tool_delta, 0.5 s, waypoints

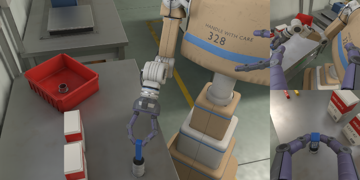R 16 663 465, -21 68 -70, -96 0 29, 14, tips 0 -15 146, 0 16 146. L 317 366 558, -69 42 59, 54 -25 81, 126, tips 0 75 146, 0 -74 147. Camera 860, 0 68 73, 100 0 0

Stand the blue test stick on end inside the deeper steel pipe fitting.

R476500522499500499486t500514494i500478490 L500500500500500500500
